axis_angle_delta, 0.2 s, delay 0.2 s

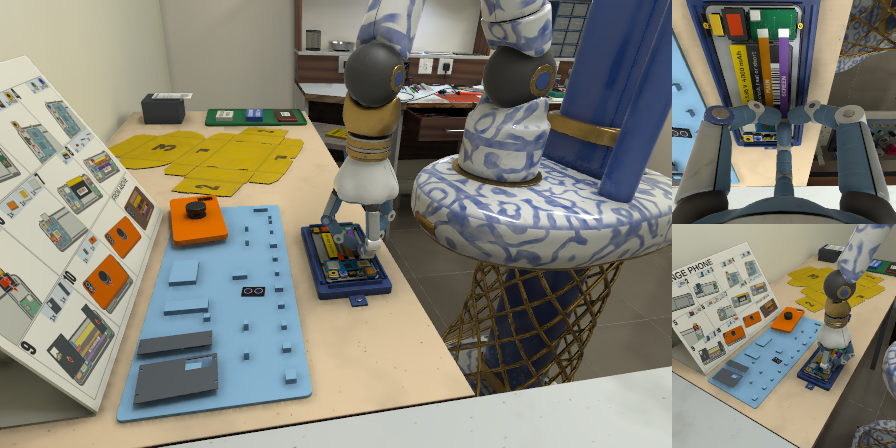R 369 83 32, -1 0 -100, -77 64 1, 9, tips 0 -12 132, 12 7 132, -10 6 133. Base. Camera 616 563 360, -35 -81 -47, -93 37 5

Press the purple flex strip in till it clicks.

position: -0.6 -3.3 0.1; rotation: 0.75 0.66 0.03 0.5; gripper: 0.0; thumb: 0.0 0.6 0.0; index: -0.6 -0.4 0.0; middle: 0.7 -0.4 -0.1
base: 0.0 0.0 0.0
